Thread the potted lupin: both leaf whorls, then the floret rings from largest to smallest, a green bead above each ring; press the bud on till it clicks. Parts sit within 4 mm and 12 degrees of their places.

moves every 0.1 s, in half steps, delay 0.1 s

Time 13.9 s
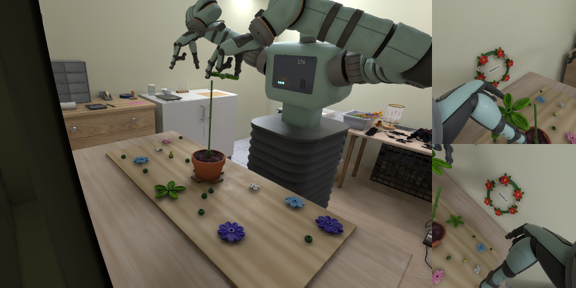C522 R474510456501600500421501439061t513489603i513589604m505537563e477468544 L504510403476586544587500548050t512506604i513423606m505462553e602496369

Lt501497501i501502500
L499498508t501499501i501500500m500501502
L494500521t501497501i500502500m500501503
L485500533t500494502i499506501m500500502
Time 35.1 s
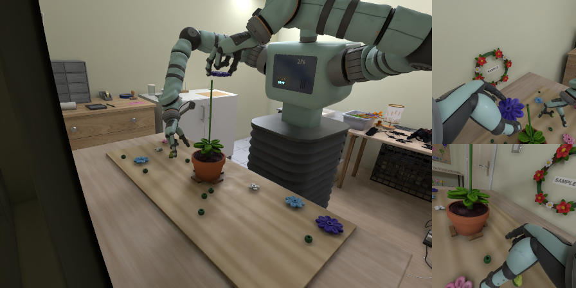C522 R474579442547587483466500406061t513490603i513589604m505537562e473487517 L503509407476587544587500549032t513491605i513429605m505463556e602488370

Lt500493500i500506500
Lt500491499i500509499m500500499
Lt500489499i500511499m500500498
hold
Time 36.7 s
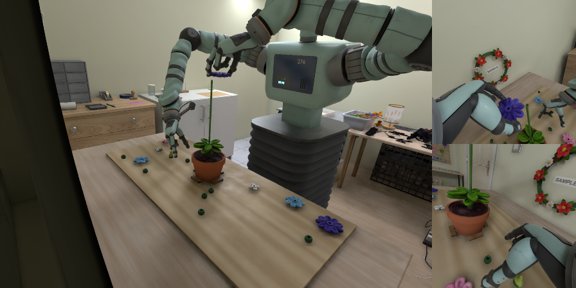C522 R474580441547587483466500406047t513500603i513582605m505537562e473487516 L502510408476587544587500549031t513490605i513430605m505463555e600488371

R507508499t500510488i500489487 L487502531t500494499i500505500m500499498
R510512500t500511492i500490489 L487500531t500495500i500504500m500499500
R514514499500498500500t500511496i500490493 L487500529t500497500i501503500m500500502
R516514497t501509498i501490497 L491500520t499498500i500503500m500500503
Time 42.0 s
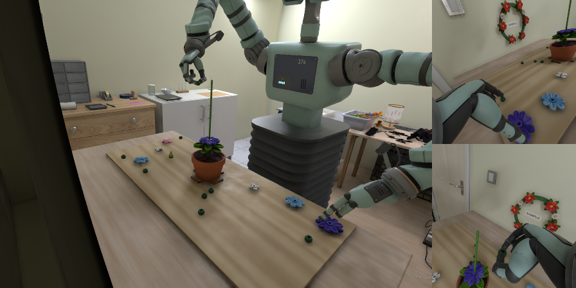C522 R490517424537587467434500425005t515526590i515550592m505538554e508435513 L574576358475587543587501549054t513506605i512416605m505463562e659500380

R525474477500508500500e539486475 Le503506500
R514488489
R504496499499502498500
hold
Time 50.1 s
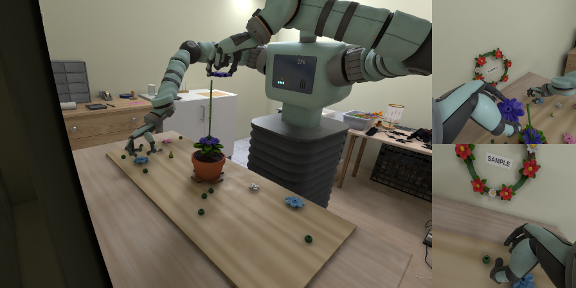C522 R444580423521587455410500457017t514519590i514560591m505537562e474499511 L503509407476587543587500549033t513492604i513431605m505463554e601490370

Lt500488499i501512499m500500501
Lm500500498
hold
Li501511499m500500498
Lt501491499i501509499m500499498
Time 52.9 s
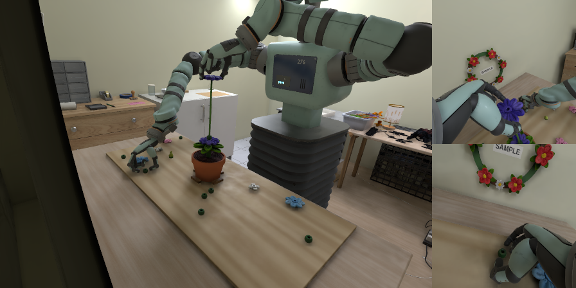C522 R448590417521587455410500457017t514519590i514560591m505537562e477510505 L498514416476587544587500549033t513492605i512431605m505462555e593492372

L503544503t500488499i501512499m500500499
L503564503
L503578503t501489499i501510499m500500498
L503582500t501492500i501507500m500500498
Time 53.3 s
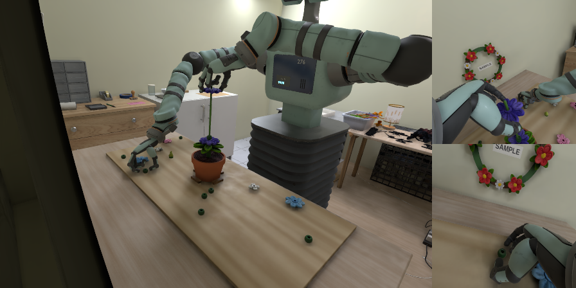C522 R447590417521587455410500457017t514519590i514560591m505537562e477510505 L498528416476587544587500548032t513492604i512431605m505463555e594500371

L503580500t500494500i500505500m500500499
L503576503t500495500i500504500m500500501
L503564503t500496500i500504500m500500503e503536503
L501544502t500493500i501507500
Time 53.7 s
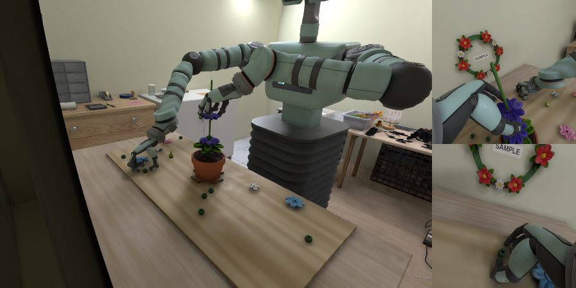C522 R447590417521587455410500457017t514519590i514560591m505537562e477510505 L498545416476587544588500548033t513492605i512430605m505463555e595510372

L501528502t500489499i501511499m500500501
L503522503t500488499i501512499m500500498
L501516502t500488499
L501514502t500489499i501511499
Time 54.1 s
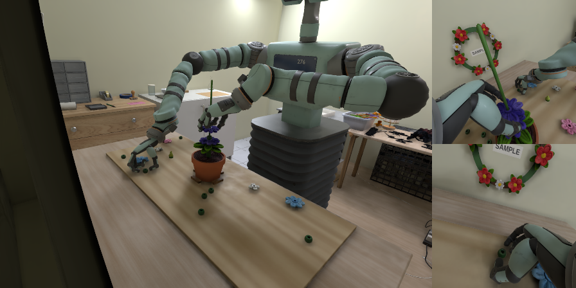C522 R447590417521587455410500457017t514519590i514560591m505537562e477510505 L498550416476587544587500548032t513491605i512431605m505463555e595514372

L501512502t500491499i501508499m500499498
Lt500494500i501506500m500499499
Lt500495500i500505500m500500501
Lt500496500i500504500m500501503
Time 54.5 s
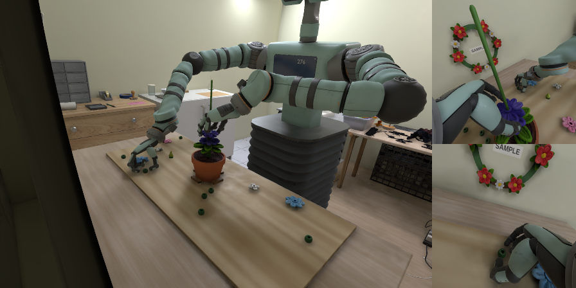C522 R447590417521587455410500457017t514519590i514560591m505537562e477510505 L498553416476587544587500549033t513491605i513431605m505462553e595515373

Lt500495500i500505500m500501503
R504498502t501505500i501495500 Lt500497500i500503500m500500501
Rt501510500i501490500 L503498503t500499500i500501500m500499498
Rt500502500i500498500 Lt500501500i500499500
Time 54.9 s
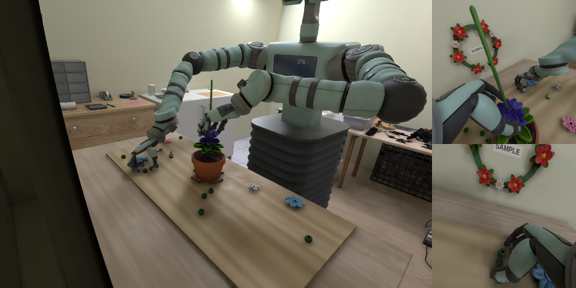C522 R448591417521587455410500457011t514523590i515556591m505537562e477510505 L498553416476587544587500549034t513492605i512430606m505463555e595515373

Rt500498500i500499500 L501498502t500501500i500499500
Rt500499500i500497500 L505498496t500502500i500498500
Rt500501500 L512496483t500502500i500498500
Rt500504500 L523492465t500508500i501492500m500501503
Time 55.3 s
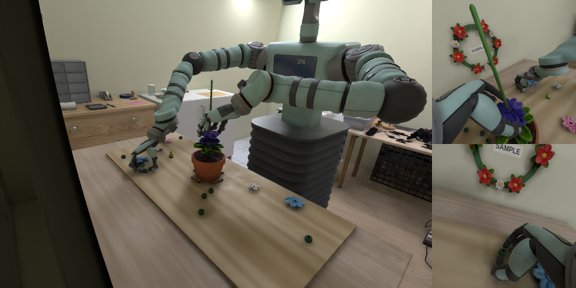C522 R448591417521587455410500457009t514523591i515553592m505537562e477510505 L499553415476587544587500548037t513494605i512428606m505462554e597515372

Rt500504500i500498500 L535490445t500511500i501488500m500500505
R504488502t500502500 L549496437m500500505
R504474502t500501499i500498499 L564508442m500500505
R507454505t501502498i501496498m500500497 L574520452m500501504
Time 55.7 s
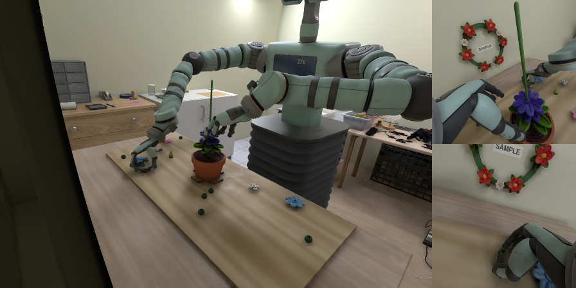C522 R448588417521587455409500457006t514525591i515551592m505537562e477508505 L509553402475587544587500549054t513505605i513416605m505463559e611511369

R512430505e494434502 L582530458
R520414509500498500500t501503499i501496499e495418507 L585536464
R534408513502494499500t500503499m500500497e497416518 L586536466m500500501
R547406516502490499500i500496499e499418524 L586534466
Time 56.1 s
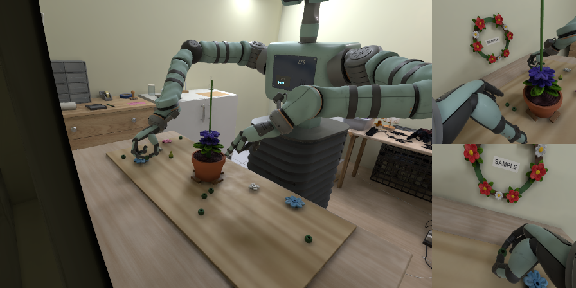C522 R452571418522587455410500456005t515525590i516550592m506537559e475492509 L527561393475587544587501549054t513505605i513416605m505464562e630508369

R551410518500488500500t500504499m500500497e503422526 L583536466
R552412517500486500500m500500497 L583536466
R552410517500486497500 L585536464
R554410518500486497500 L581536467
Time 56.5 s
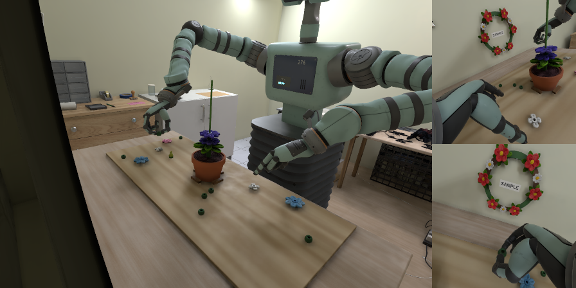C522 R462554421525587457414499449005t515525590i515550592m506537555e477475515 L544568386475586544587500549054t513505605i513416605m505463562e645502373

R554410518502486499500 L577534471500500497500
R555412517502486499500 L565528475
R555412514500486500500e541420513 L544518482
R556412511500486500500e541428513 L525510490
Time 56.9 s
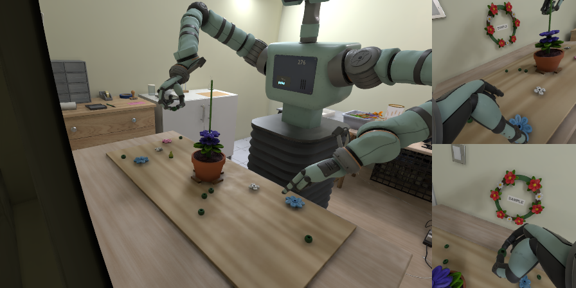C522 R474535424530587460420500441005t515525590i515550592m506537555e483458520 L559576379476586544587500549054t513505605i513416605m505463562e651496376

R559414506502486499500e534444519 L512500498498500501500
R561420499502486499500
R561430489500488500500 L500496503
R554448481500490500500
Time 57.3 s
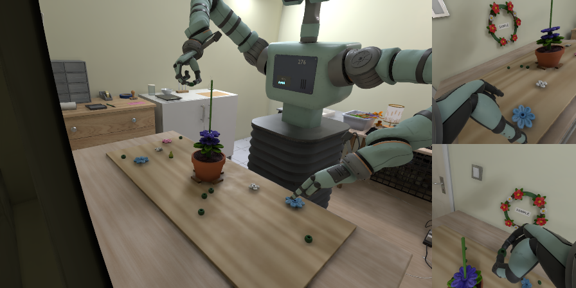C522 R486518424533587463426500433005t515525590i515550592m506537555e491447523 L561577378475586544587500549054t513505605i513416605m505463562e652496376

R542470479500492500500
R523486484499494498500
R509492495
hold
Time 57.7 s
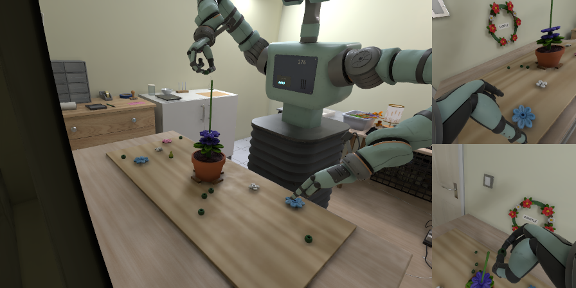C522 R494512420535587465429500429005t515525590i515550592m506537555e492446521 L561577378475586544587500549054t513505605i513416605m505463562e652496376

R501498504
hold
hold
hold
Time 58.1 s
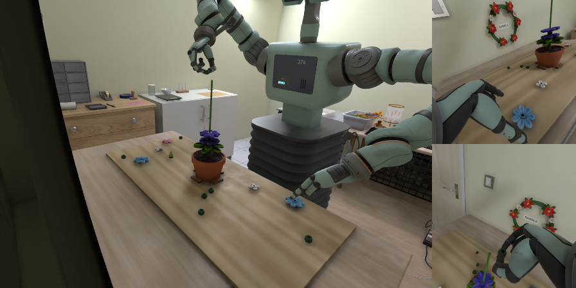C522 R494512420536587465430500429005t515525590i515550592m506537555e492446521 L561577378475587544587500549054t513505605i513416605m505463562e652496376

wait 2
Ri501495498
hold
R499496506
hold
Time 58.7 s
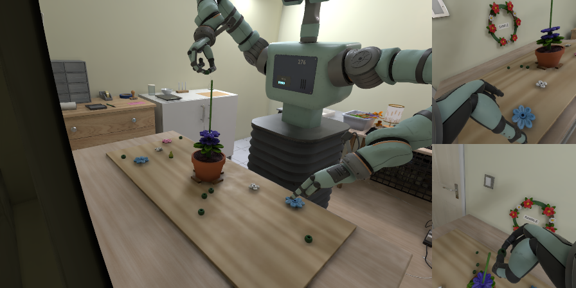C522 R494512420536587465430500429005t515525591i515550592m506537555e492446521 L561577378475586544587500549054t513505605i513416605m505463562e652496376

hold
R500498503 L499496506
hold
L500498503t500498500i500501500
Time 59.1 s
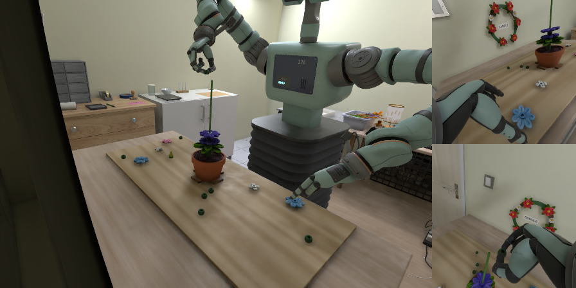C522 R494512420536587465430500429005t515525591i515550592m506537555e492446521 L561577378475587544587500549054t513505605i513416605m505463562e652496376

R506498498 L498506507t500495500i500504500
R512500493 L494516515
R517502489 L491524520t500496500i500504500e480516491
R517502486 L489530525500500497500t500499500i500501500e486534493
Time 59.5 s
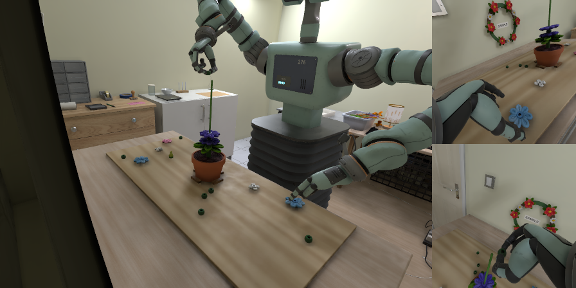C522 R496513417536587465430500429005t515525591i515550592m506537555e493446519 L560581381476586544587500549046t513500605i513421606m505463562e649498375

R514502489 L489528522499500498500t500494501i500506501m500500498e495540497
R511502494 L494522515t499500500i499500500m499500500e497536500
R504504499 L498516510t500496500i500504500m500500499e501530502
R503506503 L499514508t500496500i500504500m500500497e500520500
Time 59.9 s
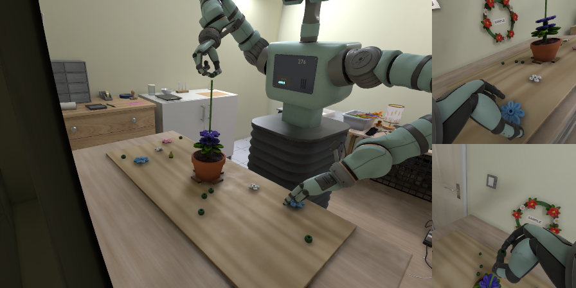C522 R498514415536587465430500429005t515525591i515550592m506537555e494446516 L558586383476587544587500549042t513498605i513423606m505463562e649506375

R501510504 Lt500495500e500512500
R500514503 L498500504t500503499i500498499m500500502
R500526503
R501542504 Lm500500503
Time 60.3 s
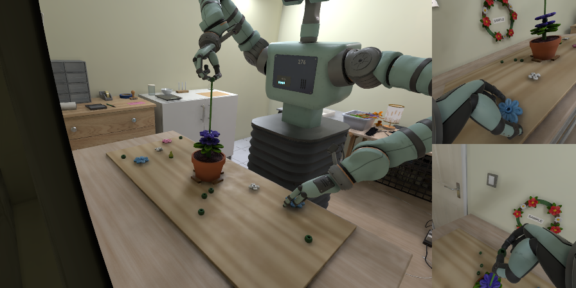C522 R498519415536587465430500429005t515525591i515550592m506537555e493447514 L558587384476587544587500549041t513497604i513424605m505464562e649508375

R501562504 Lt500504500
R500582503 Lt499503500
R498590504 L500496503
R501588504
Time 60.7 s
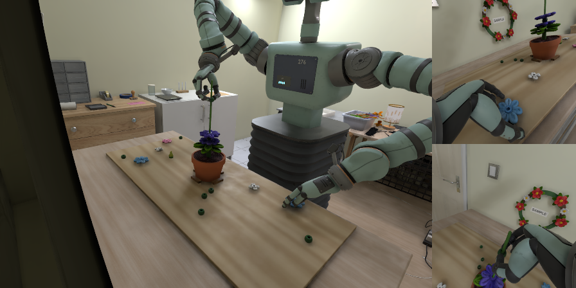C522 R498535416536587465430500429005t515525591i515550592m506537555e486459510 L558588383476587544587500549045t513500604i513423605m505463562e649508375

R501574504 Lt499500500
R501554504 Lt500499500
R503536503e491530489 Lt500498500
R503524503
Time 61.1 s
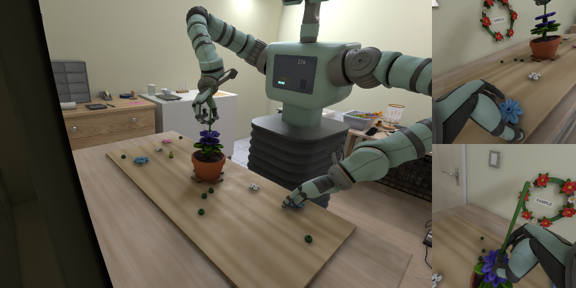C522 R498549416536587465430500429005t515525591i515550592m506537555e481470508 L558587383476587543587500549045t513500604i513423605m505463562e649508375

R500520503
R500516503
R500508503
hold
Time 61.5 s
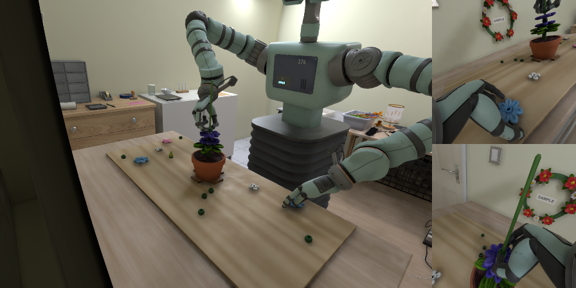C522 R498553416536587465430500429005t515525591i515550592m506537555e480474507 L558587383476587544587500549044t513499604i513423605m505463562e649508375

R501498504
hold
Rt500503499i501496498 Lt500498500i500504500
Rt500501500i500498499 Lt500492500i500510500
